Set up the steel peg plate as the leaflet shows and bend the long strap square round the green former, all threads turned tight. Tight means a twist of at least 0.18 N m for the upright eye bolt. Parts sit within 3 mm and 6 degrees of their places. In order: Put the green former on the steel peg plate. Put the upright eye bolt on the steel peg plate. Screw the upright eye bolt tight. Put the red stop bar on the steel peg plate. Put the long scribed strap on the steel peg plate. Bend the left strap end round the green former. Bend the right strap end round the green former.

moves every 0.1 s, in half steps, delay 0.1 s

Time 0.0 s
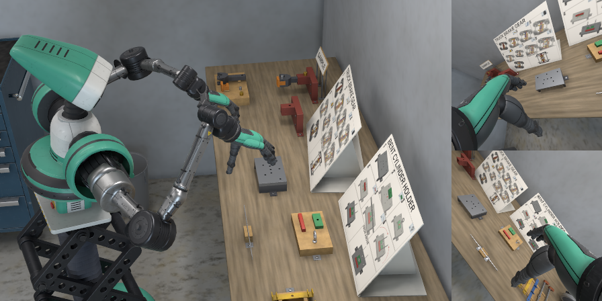C535 R510774619501600501589499545096t515488623i521606624m504606625r487607622l472604602e447787567 L488800710499600500411499455096t515512623i521394624m504394625r487393622l472396602e416770766

hold
R498494499 L498494499
R498482499e496484499 L498482499e504508495
R496468499e492468498 L498466499e503506490
R496454499501500498500e485446493 L498454499501500498500e501496485
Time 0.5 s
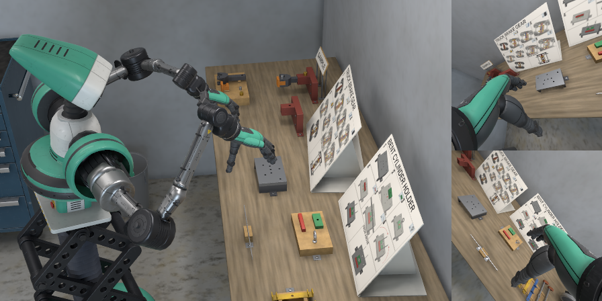C535 R509770619501600501589499545096t515488623i521606624m504606625r487607622l472604602e446783566 L488797710499600500411499455096t515512623i521394624m504394625r487393622l472396602e416771765

R496446499e475422486 L496446499e497484484
R498440499e484424491 L498442499e497476482
R500442500e497444501 L500446500e497472484
R503452503e510464509 L502454501e496472486
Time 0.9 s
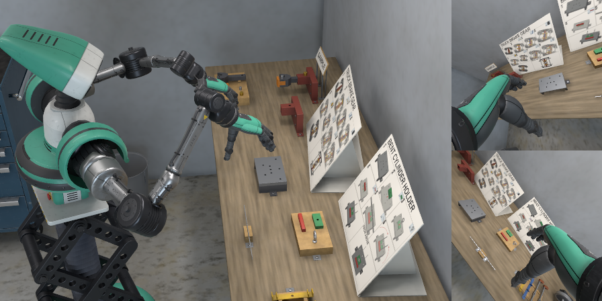C535 R508759619501600501589498545096t515488623i521606624m504606625r487607622l472604602e443769565 L488785710500600500411500455096t515512623i521394624m504394625r487393622l472396602e416766762

R504460501e510468509 L502460501e495472488
R502456501e510468509 L502456501e495470488
R500454500e506462506 L500456500e495470488
R499454502e503460505 L498456499e495472488
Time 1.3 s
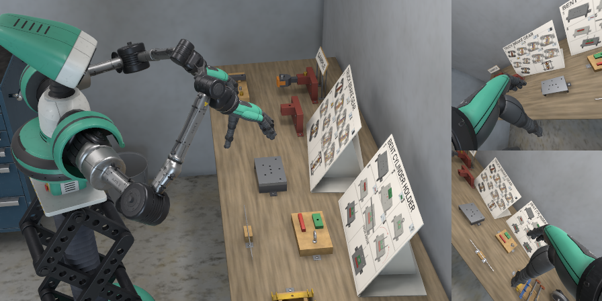C535 R509750619501600501589499545096t515488623i521606624m504606625r487607622l472604602e445762567 L488776710500600500411500455096t515512623i521394624m504394625r487393622l472396602e415760759

R501456503e503458505 L499456502e497472489
R502458501e503462505 L500460500e498476487
R502462501e501462504 L502462501e499480485
R502466501e494456498 L502466501e498480487
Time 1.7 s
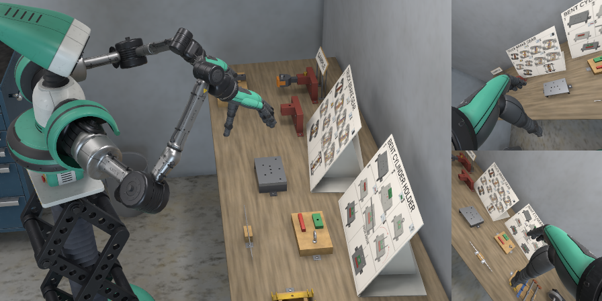C535 R509742619501600501589499545096t515488623i521606624m504606625r487607622l472604602e446756567 L488768710500600500411500455096t515512623i521394624m504394625r487393622l472396602e414756757

R502476501e491462495 L500476500499500502500e498492487
R500490500499500502500 L498492499e500508487
Le501512492
hold
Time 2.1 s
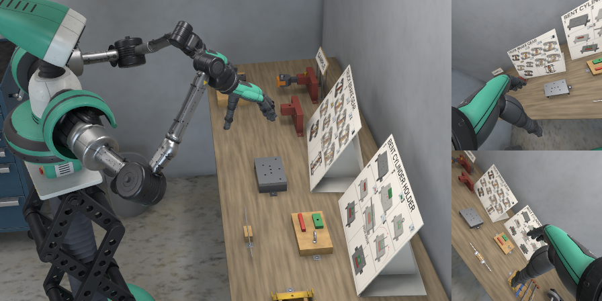C535 R509738619500600501589499545096t515488623i521606624m504606625r487607622l472604602e445749567 L488765710499600500411499455096t515512623i521394624m504394625r487393622l472396602e414754755

hold
hold
hold
B501498494
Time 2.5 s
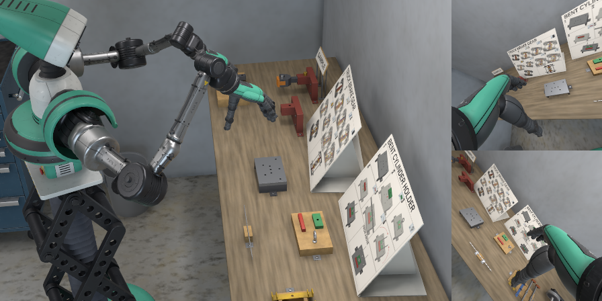C535 R510738619500600501589500545096t515488623i521606624m504606625r487607622l472604602e445750567 L488765710499600500411499455096t515512623i521394624m504394625r487393622l472396602e414755754

B503494484
B506490472
B508485461
B510481450
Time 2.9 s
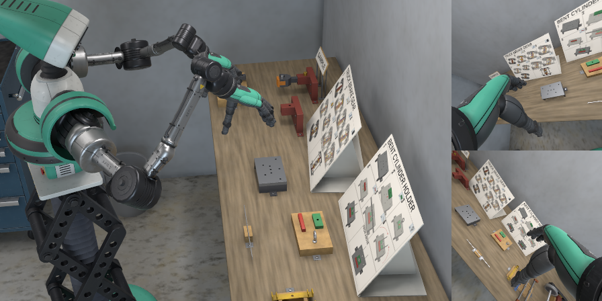C535 R509738610501600500592499540096t515488623i521606624m504606625r487607622l472604602e442750563 L492764702499600500408499460096t515512623i521394624m504394625r487393622l472396602e420755751

B511478440
L501498496 B512475432
B513472426
B515470421
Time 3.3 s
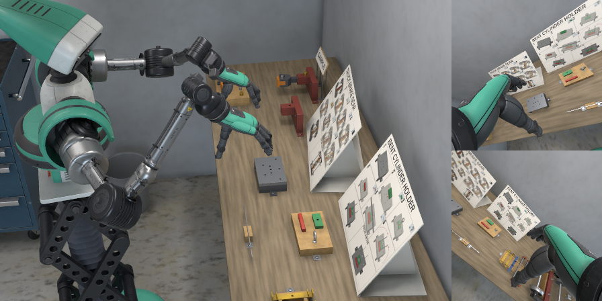C535 R505738580500600500597500523096t515488623i521606624m504606625r487607622l472604602e431750546 L505765674499600500403499477096t515512623i521394624m504394625r487393622l472396602e440755736

B515469417
B515468416
B515469417
B515470419
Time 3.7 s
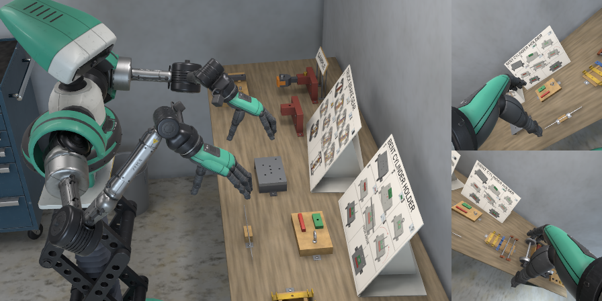C535 R488738537500600500600500497096t515488623i521606624m504606625r487607622l472604602e406750522 L513765628499600500400499503096t515512623i521394624m504394625r487393622l472396602e468755702

B514472424
B513474430
B512477437
B510480446
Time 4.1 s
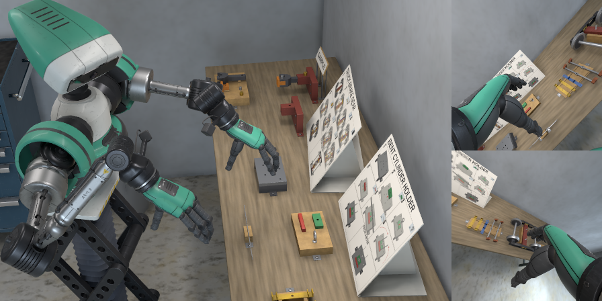C535 R468738508501600500597499477096t515488623i521606624m504606625r487607622l472604602e385750511 L510765592499600501403499523096t515512623i521394624m504394625r487393622l472396602e482755673

B508484457
B506488468
B504493480
B502497492
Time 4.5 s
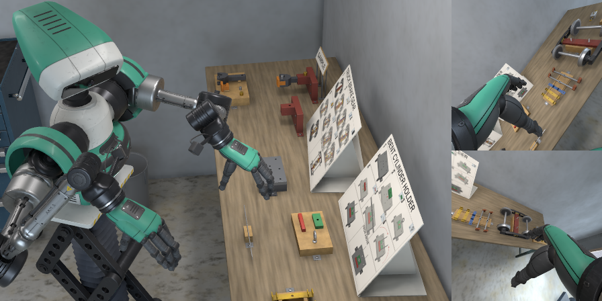C535 R456738496501600501595499467096t515488623i521606624m504606625r487607622l472604602e373750506 L506765575499600501405499532096t515512623i521394624m504394625r487393622l472396602e486755659

hold
hold
hold
hold
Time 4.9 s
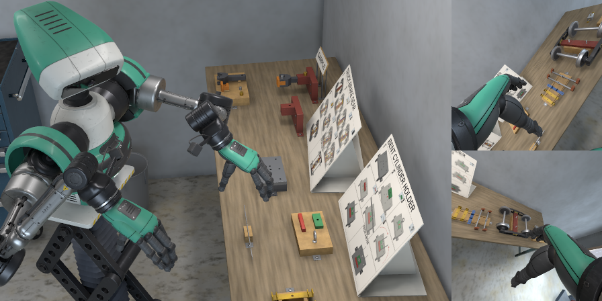C535 R456738496501600500594499467096t515488623i521606624m504606625r487607622l472604602e373750506 L506765575499600501405499533096t515512623i521394624m504394625r487393622l472396602e486755659

hold
Lm500502500
Li498500500m500519499r500511501l500502501
Li496500500m500544485r500542494l502524507
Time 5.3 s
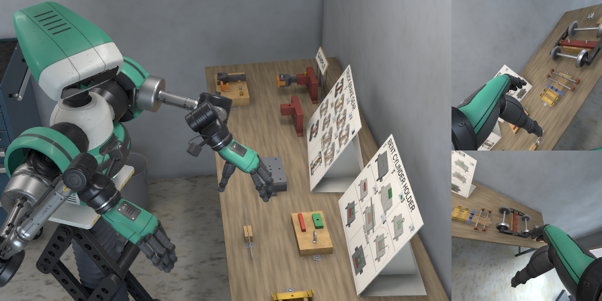C535 R456738496501600500594499467096t515488623i521606624m504606625r487607622l472604602e373750506 L506765575499600501405499533096t515512623i521394624m504395625r487393622l472396602e486755659

Li495500500m501556462r502564467l506554496
Li496500500m502543456r503553447l507562468
Lm502519467r502525453l504540454
Lr501504475l502513464
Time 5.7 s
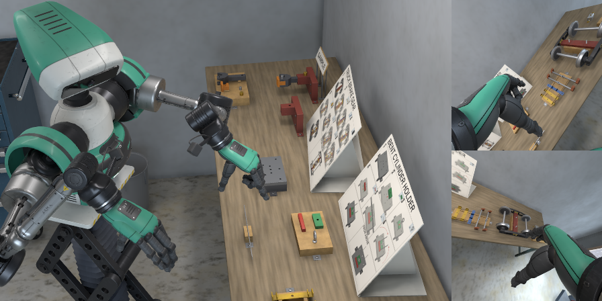C535 R456738496501600500594499467096t515488623i521606624m504606625r487607622l472604602e373750506 L506765575499600501405499533072t515512623i516395624m505454586r490460582l478458588e486755659

Lm501502493
Lm500501496r500500498
L501500503m500500497r500500498l501500498
L505504504501504503500
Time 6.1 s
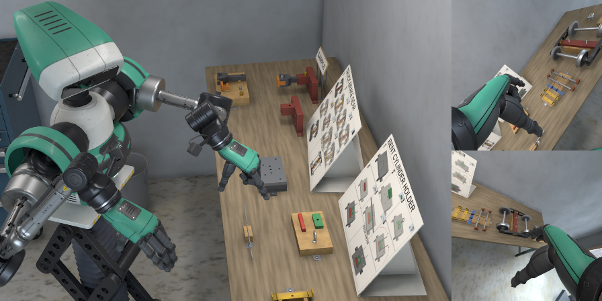C535 R456738496501600500594499467096t515488623i521606624m504606625r487607622l472604602e373750506 L506765575499600501405499533072t515512623i515395624m506457575r490460567l479461563e486755659

L512512508503510505500l500500498
L522522516506516506500l500500498e503518516
L532532523508524509500e503528524
L541540530507530511500e503534530
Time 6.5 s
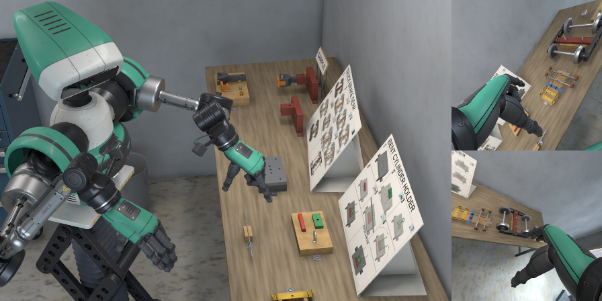C535 R456738496501600500594499467096t515488623i521606624m504606625r487607622l472604602e373750506 L509768577496600504409495540072t515512623i515395624m506456575r490460566l479461561e487756661

L549546537506536513500l500500499e502536539
L553556545505540510500e500544544
L559562553503544509500e498546552
L564568563500546506500e496548558
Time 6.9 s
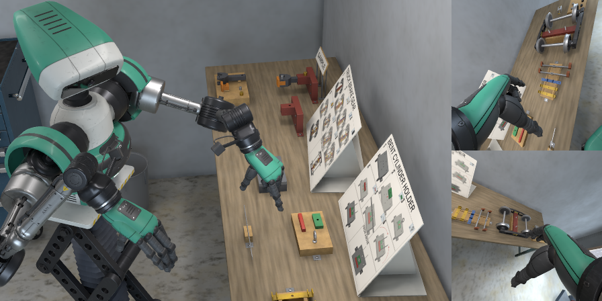C535 R456738496501600500594499467096t515488623i521606624m504606625r487607622l472604602e373750506 L520780587489599511426485565072t515512623i515395624m506456575r490460566l478461560e487766671

L569572573497546501500e492548563
L571578580495546496500e487548565
L573578587494544492500e483544566
L571578593492542487500e480542567
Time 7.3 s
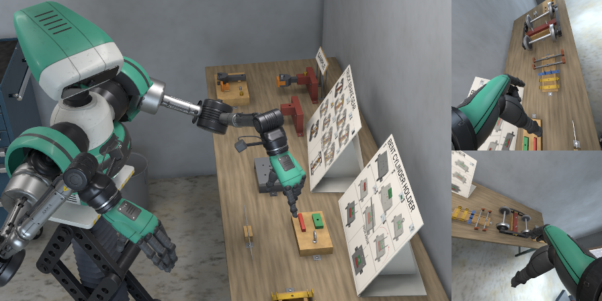C535 R456738496501600500594499467096t515488623i521606624m504606625r487607622l472604602e373750506 L533793601492599511448486584072t515512623i515395624m506456575r490460566l478461560e485774680

L569576598493540483500e476540566
L564572601494536479500e475534563
L559566601495530475500e474528561
L554558600496526473500e473524558
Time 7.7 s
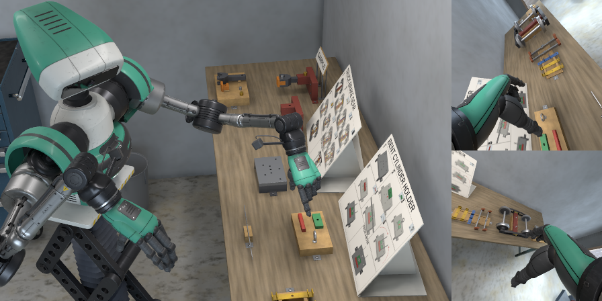C535 R456738496501600500594499467096t515488623i521606624m504606625r487607622l472604602e373750506 L547809620507600507471496596072t515512623i515395624m506456575r490460566l478461560e481781693

L549550594498522474500e475518551
L542542585502518475500e478514543
L535534574503514478500
L526526561502512482500
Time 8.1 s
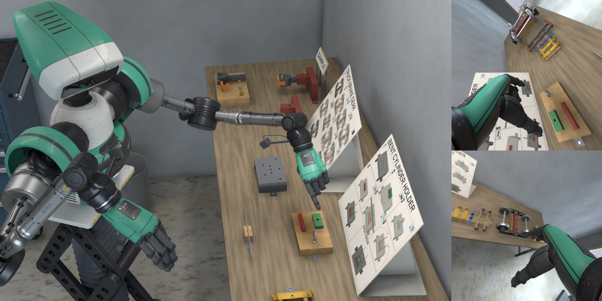C535 R456738496501600500594499467096t515488623i521606624m504606625r487607622l472604602e373750506 L558819641527596503486500599072t515512623i515395624m506456575r490460566l478461560e475786706

L519518546502508486500
L512510529503504490500
L506504515
hold
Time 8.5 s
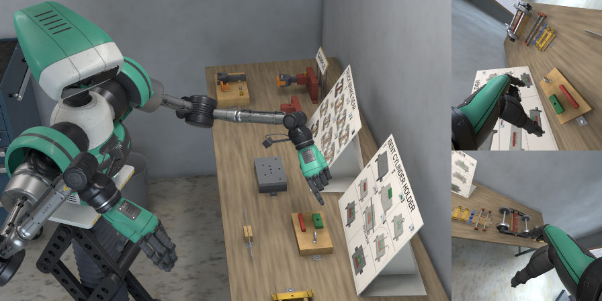C535 R456738496501600500594499467096t515488623i521606624m504606625r487607622l472604602e373750506 L561822648534594503490500600072t515512623i515395624m506456575r490460566l478461560e473786709

hold
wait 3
L499498497
hold
hold
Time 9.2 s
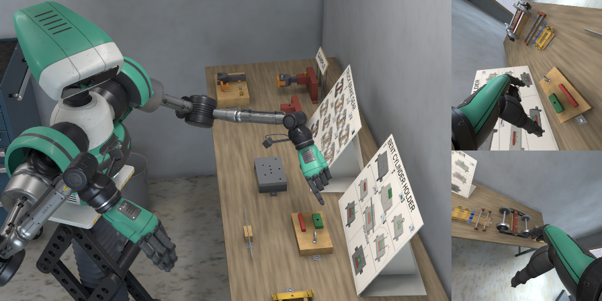C535 R456738496501600500594499467096t515488623i521606624m504606625r487607622l472604602e373750506 L561822648534594504490500600072t515512623i515395624m506456575r490460566l478461560e473786709

hold
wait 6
L500502500t500497501i500508502
L500512500t500492502i500510502
L498528499498502499500t500489501
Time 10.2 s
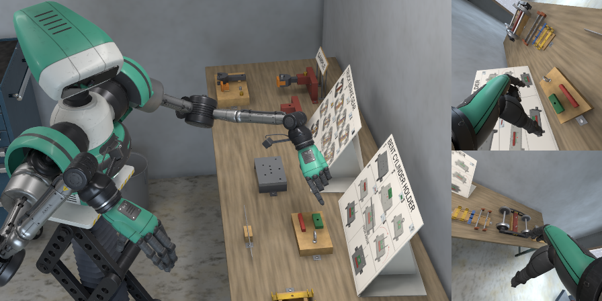C535 R456738496501600500594499467096t515488623i521606624m504606625r487607622l472604602e373750506 L561823647534594504490500600066t515510624i515401625m506456575r490460566l478461560e473786709

L498554499t500489501i500505500
L500576500500502500500t500497500i500504500
L498586499t500497500
L498582499500502500500t500496500i500504500m500500499
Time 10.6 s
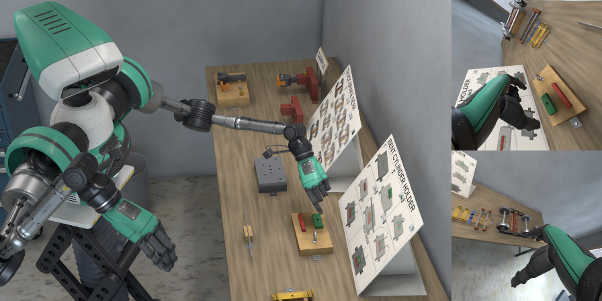C535 R456738496501600500594499467096t515488623i521606624m504606625r487607622l472604602e373750506 L561834647534594503492500600054t515501625i515407626m506456575r490460566l478461560e471789707

L498566499t500500499i500501500m500500499
L500552500t500496500i500503500m500501500
L500538500t500492500i500507500m500500501
L500530500t500488500i500511500
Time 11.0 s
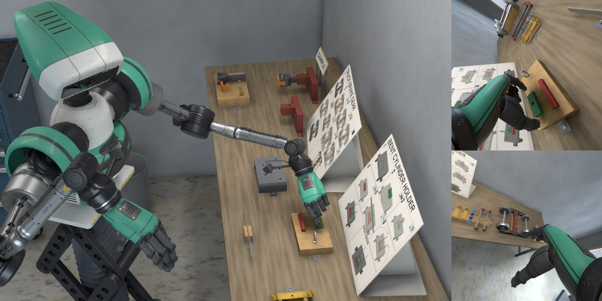C535 R456738496501600500594499467096t515488623i521606624m504606625r487607622l472604602e373750506 L560848647534594502492500600047t515496625i516411626m506457574r490460566l478461560e470793703

L500516500t500489500i500510500
L500506500t500496500i500504500m500500499
Lt500490499i500509499m500500497r500499498l501499498
Lt501482498i501517498r500500497
Lt501480497i501520497m500500497r500500497l501500497
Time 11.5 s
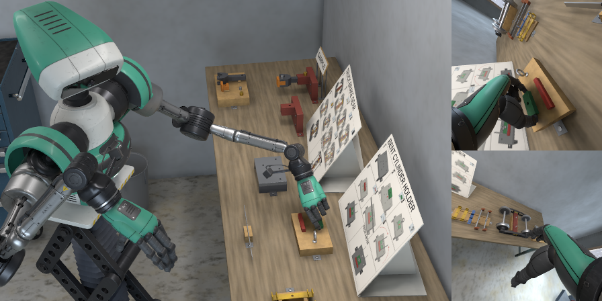C535 R456738496501600500594499467096t515488623i521606624m504606625r487607622l472604602e373750506 L560850647534594502492500600036t515489624i515418625m506456572r490460564l479460558e470793703

Lt502477496i502523496m500500497r500500497l501500497
Lm500500497r500500497
Lm500500497r500500497l500500498
Lm500500497r500500497l500500498
hold
L500498500t501478497m500500497r500499497l500499498
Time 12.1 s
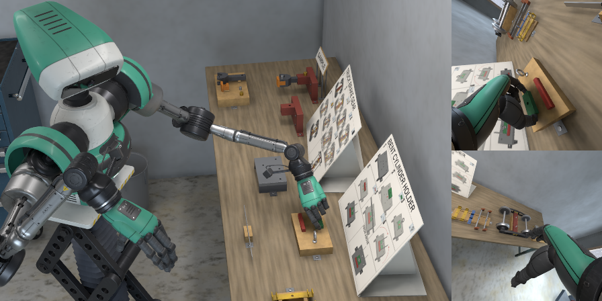C535 R456738496501600500594499467096t515488623i521606624m504606625r487607622l472604602e373750506 L560850647534594502492500600035t515488624i515419625m506456567r490460559l479460554e470793703

L500488500
L499474502m500500497l500499498
L498452508
L490438518m500499498r500499499
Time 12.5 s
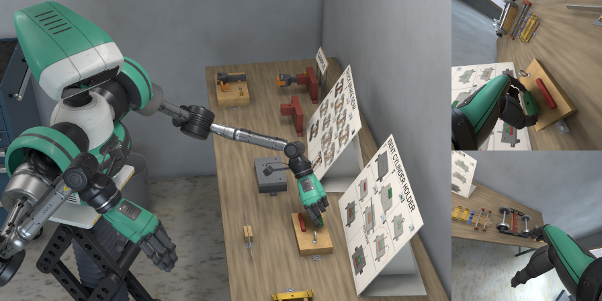C535 R456738496501600500594500467096t515488623i521606624m504606625r487607622l472604602e373750506 L560847647534594503492500600035t515488624i515419625m506456564r490459557l478459552e470793703

L476450547
L463474576l500499499
L456492595r499499499
L456496597
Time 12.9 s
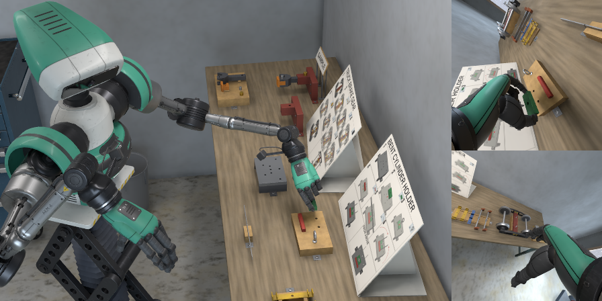C535 R456738496501600500594500467096t515488623i521606624m504606625r487607622l472604602e373750506 L555839658534594503492500600036t515488624i515419625m506455563r490459557l478459551e466792714

L456500597
L454500596
L454500596
L453500598500498500500
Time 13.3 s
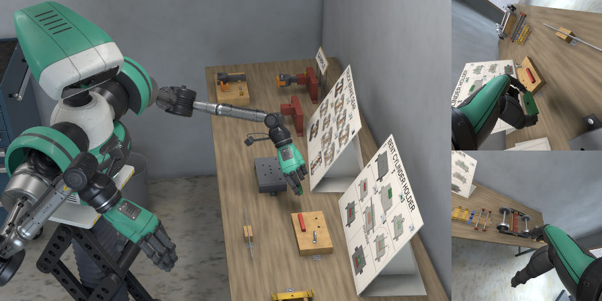C535 R456738496501600500594500467096t515488623i521606624m504606625r487607622l472604602e373750506 L546839678534594502492500600036t515488624i515419625m506455563r490458556l478458551e455788730

L455500599
L455500599
L456500595
L458504591
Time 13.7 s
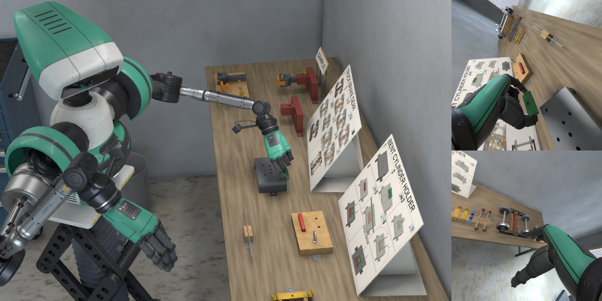C535 R456738496501600500594499467096t515488623i521606624m504606625r487607622l472604602e373750506 L535838700535594502492501600036t515488624i515419625m506455563r490458556l478458551e440780744

L464510579499500502500
L471514564
L479514546
L486514531
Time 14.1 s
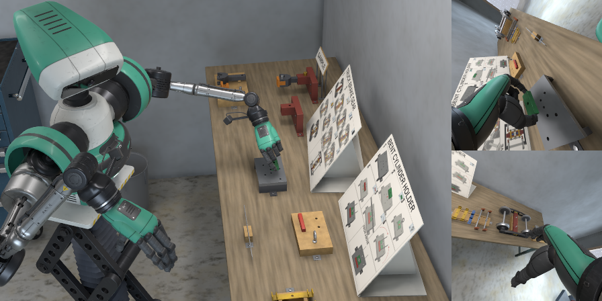C535 R456738496501600500594499467096t515488623i521606624m504606625r487607622l472604602e373750506 L529840712534594502492501600036t515488624i515419625m506455563r490458556l478458551e434779746

hold
L498502506
Lt500477496r500499500
hold
hold
